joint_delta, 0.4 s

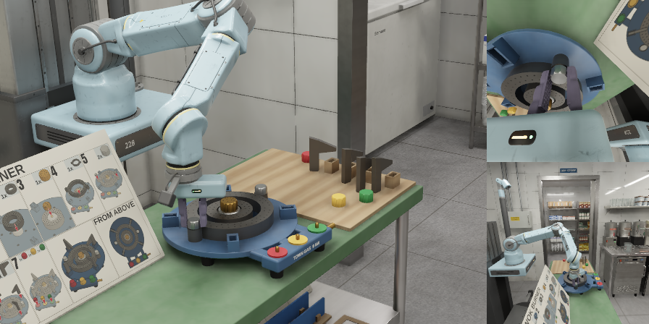R joints -6 73 -62 91 50 75 139, 565 -266 78, 0 0 -100, -82 -58 0, 24. Torso joints 539. Base. Camera 1540 -1277 746, -59 72 -37, 78 62 -4

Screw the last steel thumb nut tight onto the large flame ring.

R484521466506518534618476 B500500500
